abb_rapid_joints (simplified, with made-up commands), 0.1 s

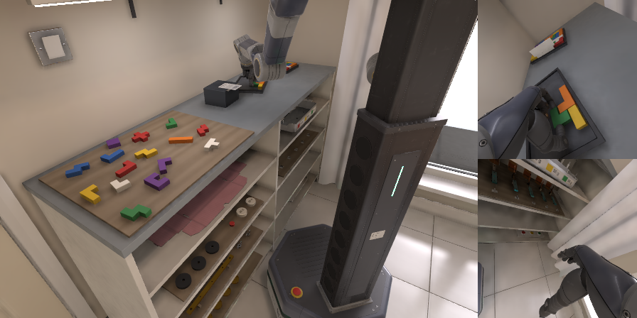R joints -24 18 143 52 25 -59 -136, 220 -331 625, -1 0 -100, 100 1 -1, 96, tips 15 -12 123, 21 106 124, 4 106 125, -13 107 122, -28 104 102. L joints 3 36 1 53 20 -59 -35, 634 169 887, -3 -1 -100, -90 44 2, 21, tips 17 -22 106, 17 -71 108, 6 -45 62, -10 -43 56, -22 -42 51. Torso joints 716. Base. Camera -620 503 1327, 81 -16 -56, -22 -98 -4
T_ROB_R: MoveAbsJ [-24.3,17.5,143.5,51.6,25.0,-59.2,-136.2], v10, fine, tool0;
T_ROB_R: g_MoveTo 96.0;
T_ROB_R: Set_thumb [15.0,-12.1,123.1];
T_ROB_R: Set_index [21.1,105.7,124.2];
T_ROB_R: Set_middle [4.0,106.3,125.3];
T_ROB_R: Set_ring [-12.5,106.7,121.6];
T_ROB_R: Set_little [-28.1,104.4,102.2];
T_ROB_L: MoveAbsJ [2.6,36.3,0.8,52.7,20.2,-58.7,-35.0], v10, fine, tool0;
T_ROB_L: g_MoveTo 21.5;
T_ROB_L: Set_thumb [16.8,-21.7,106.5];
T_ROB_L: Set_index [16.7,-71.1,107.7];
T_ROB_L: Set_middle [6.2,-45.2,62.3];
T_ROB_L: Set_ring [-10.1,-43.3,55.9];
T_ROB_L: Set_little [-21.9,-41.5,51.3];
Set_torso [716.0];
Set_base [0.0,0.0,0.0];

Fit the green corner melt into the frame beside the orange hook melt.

T_ROB_R: Set_thumb [14.9,-12.0,123.1];
T_ROB_L: MoveAbsJ [2.6,36.2,0.9,52.4,20.3,-58.2,-35.2], v20, fine, tool0;
T_ROB_L: g_MoveTo 6.4;
T_ROB_L: Set_thumb [16.9,-28.2,104.5];
T_ROB_L: Set_index [17.8,-62.9,105.1];
T_ROB_L: Set_middle [6.2,-44.4,62.9];
T_ROB_L: Set_ring [-10.4,-42.7,56.0];
T_ROB_L: Set_little [-21.2,-40.7,52.2];
Set_base [-0.3,0.0,0.0];
